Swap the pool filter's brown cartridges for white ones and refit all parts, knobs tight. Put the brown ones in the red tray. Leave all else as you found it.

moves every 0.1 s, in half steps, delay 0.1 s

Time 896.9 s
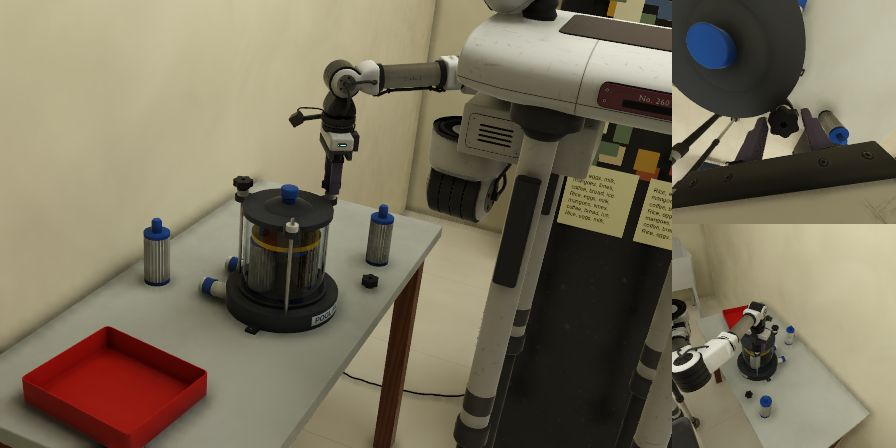C525 R513652623500600500503500600047e602588636

R500500500501620502500e502498499
R500500500500620503500e504502499
R500500500498622501500e501506502
R500500500498622501500e500492497
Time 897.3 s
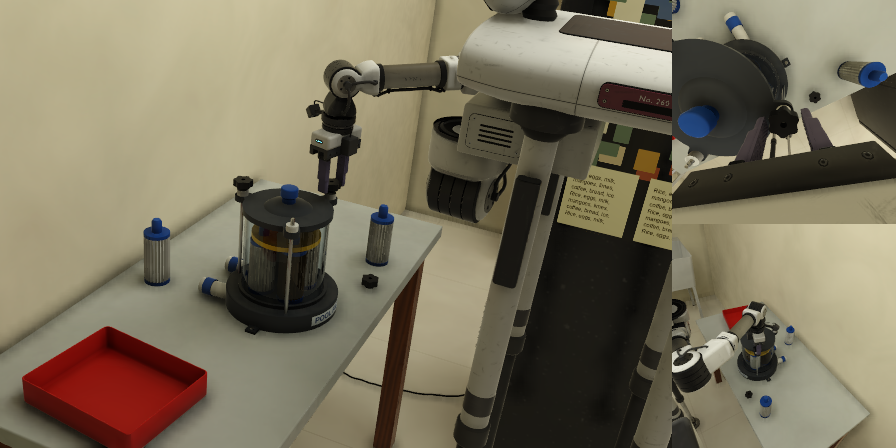C525 R513652623499600500578500563047e603588635

R500500500500620500500e498500501
R500500500500620500500e499494498
R500500500500622500500e498508504
R500500500501622502500
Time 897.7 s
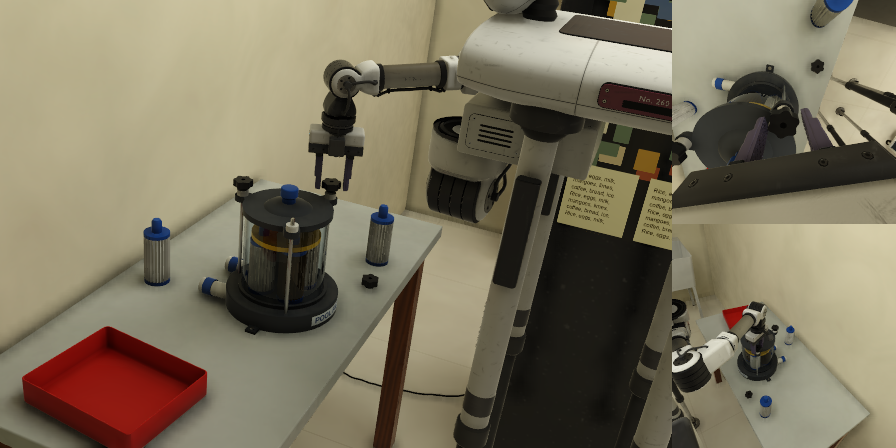C525 R513652623500600500598500480047e602588635

R500500500500594503460e503486493
R500500500500548500460
R500500500500514500460
hold
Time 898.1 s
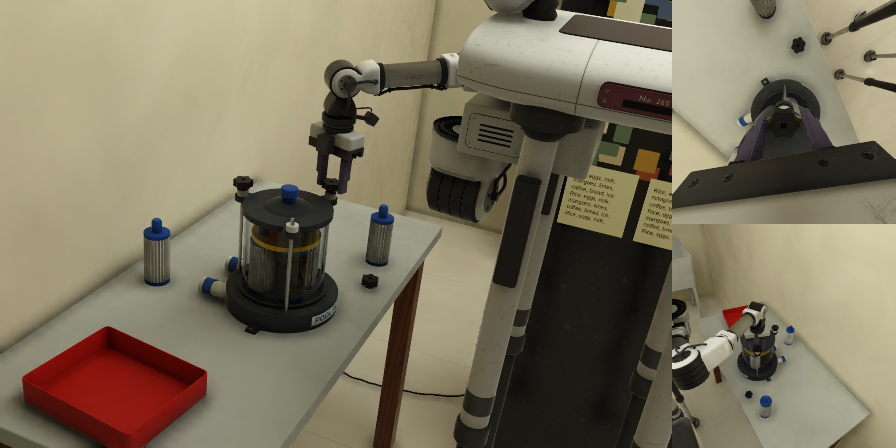C525 R513652623500600500574500432047e602585635

hold
R500500500500500500490
R500500500500474500490
R500500500500426500490
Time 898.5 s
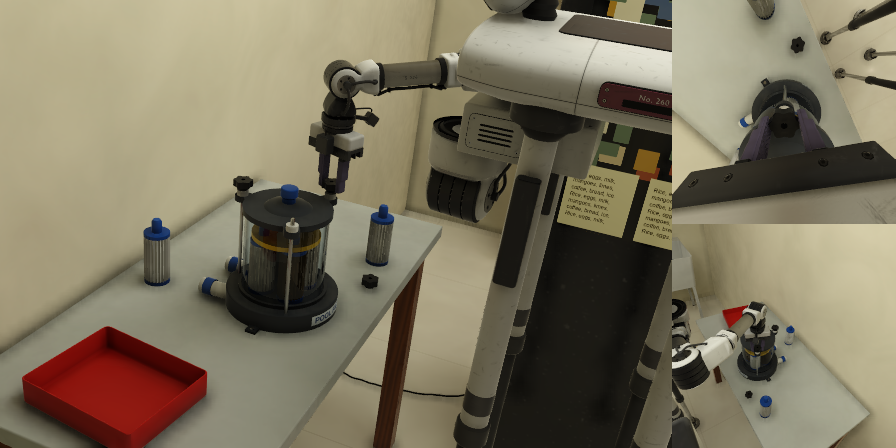C525 R513652623500600500574500433037e602586635

R500498500499392498500
R500498500499380498500
R502498499500378497500
R502498499500378497500e494548516
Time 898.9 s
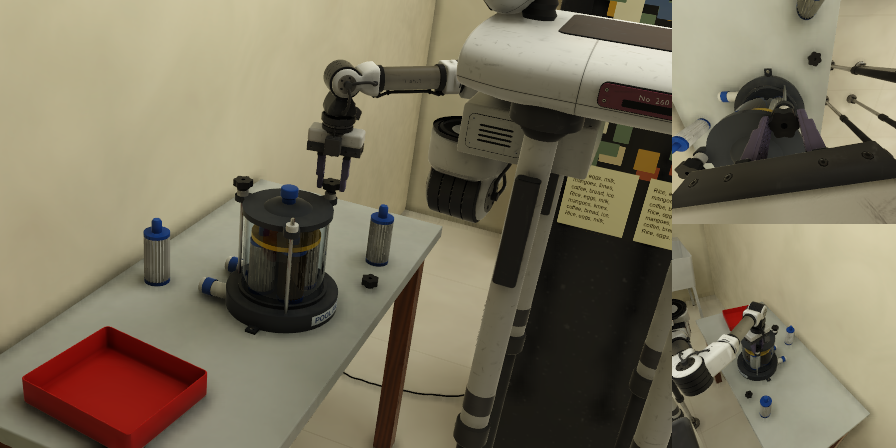C525 R513652623499600500600501503037e602595638

R502498499500380497500
R502498499500380497500
R502498499500378497500
R502498499503378498500
